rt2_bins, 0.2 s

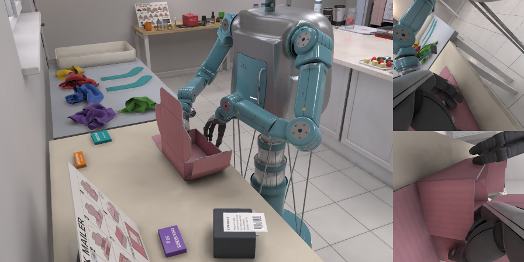R 432 -106 39, 68 -1 -74, 2 100 1, 0, tips 11 38 124, 22 49 124, 5 51 124. L 306 18 66, 20 0 -98, 1 100 0, 52, tips 15 -14 124, 21 -80 125, 4 -80 125. Base. Camera 890 1107 718, -38 -81 -44, -90 44 -3

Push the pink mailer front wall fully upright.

0 128 128 126 128 101 129 255 128 128 128 128 128 128 128 128 128 129 127 128 128 128 128 118 128 128 128 128 128 128 128 128 129 128 128 128
